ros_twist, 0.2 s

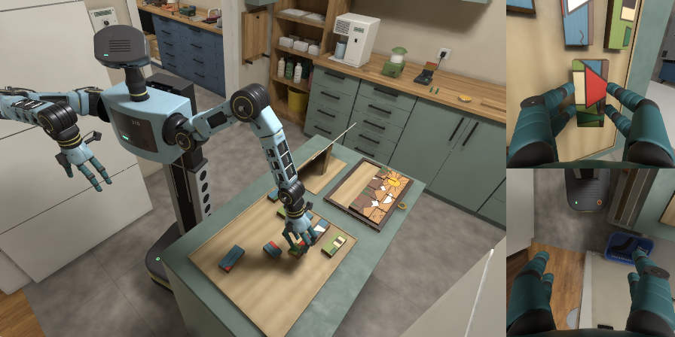R 347 29 1169, 0 0 -100, 0 100 0, 112, tips 19 -66 131, 19 66 131, -19 66 131, -19 -66 131. L 103 688 944, 8 31 -95, 24 92 32, 39, tips 19 27 131, 19 -28 131, -19 -28 131, -19 28 131. Base. Camera 686 782 1787, -67 -33 -66, -46 89 2

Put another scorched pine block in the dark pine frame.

right_twist: {linear: {x: 0.010, y: -0.002, z: -0.003}, angular: {x: 0.00, y: 0.01, z: 0.00}}
right_gripper: {position: 0.112}
right_thumb: {thumb_x: 0.000, thumb_y: 0.000, thumb_z: 0.000}
right_index: {index_x: 0.000, index_y: 0.000, index_z: 0.000}
right_middle: {middle_x: 0.000, middle_y: 0.000, middle_z: 0.000}
right_ring: {ring_x: 0.000, ring_y: 0.000, ring_z: 0.000}
left_twist: {linear: {x: 0.007, y: -0.002, z: 0.001}, angular: {x: 0.00, y: 0.00, z: 0.00}}
left_gripper: {position: 0.025}
left_thumb: {thumb_x: 0.000, thumb_y: 0.000, thumb_z: 0.000}
left_index: {index_x: 0.000, index_y: 0.000, index_z: 0.000}
left_middle: {middle_x: 0.000, middle_y: 0.000, middle_z: 0.000}
left_ring: {ring_x: 0.000, ring_y: 0.000, ring_z: 0.000}
cmd_vel: {linear: {x: -0.045, y: 0.009}, angular: {z: 0.00}}
